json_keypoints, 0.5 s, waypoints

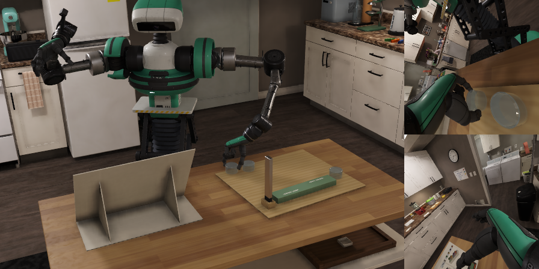R 557 -232 541, 68 51 -53, 59 -80 -2, 96, tips 15 -12 123, 21 106 124, 4 106 125, -13 107 122, -28 104 102. L 323 369 46, 35 -15 -92, 34 94 -3, 30, tips 15 -16 124, 15 -78 125, 6 -44 63, -10 -41 57, -22 -41 52. Base. Camera 2175 525 983, -91 -14 -39, -13 99 -4
{"right": {"points": [476.4, -293.7, 604.7, 523.1, -185.6, 542.3, 591.9, -278.9, 539.8], "thumb": [14.9, -12.1, 123.1], "index": [21.1, 105.7, 124.2], "middle": [4.0, 106.3, 125.3], "ring": [-12.5, 106.7, 121.6], "little": [-28.1, 104.4, 102.2]}, "left": {"points": [280.0, 387.3, 157.2, 331.0, 392.4, 45.8, 314.0, 345.3, 47.1], "thumb": [15.0, -16.1, 124.4], "index": [15.4, -78.4, 125.4], "middle": [6.4, -44.1, 63.4], "ring": [-9.8, -41.0, 56.7], "little": [-21.6, -41.3, 51.5]}, "base": [0.0, 0.0, 0.000]}

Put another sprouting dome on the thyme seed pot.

{"right": {"points": [476.3, -294.2, 604.6, 522.9, -186.0, 542.3, 591.8, -279.3, 539.8], "index": [21.1, 105.6, 124.3], "ring": [-12.6, 106.7, 121.6]}, "left": {"points": [311.4, 319.7, 209.5, 359.8, 314.6, 98.4, 346.2, 282.3, 99.5], "thumb": [16.0, -27.5, 123.2], "index": [16.4, -66.7, 124.2], "middle": [6.4, -44.5, 62.7], "ring": [-10.0, -43.2, 55.6], "little": [-21.3, -41.7, 50.6]}}
